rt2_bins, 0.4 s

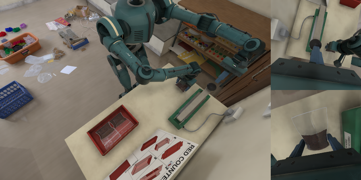R 491 52 35, -1 7 -100, 100 -5 -1, 76. L 631 83 228, 0 -46 -89, -100 -1 1, 0. Base. Camera 597 -526 779, -35 35 -87, 67 74 3

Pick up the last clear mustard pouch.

0 128 122 155 143 127 88 80 128 128 128 128 128 128 255 128 128 128
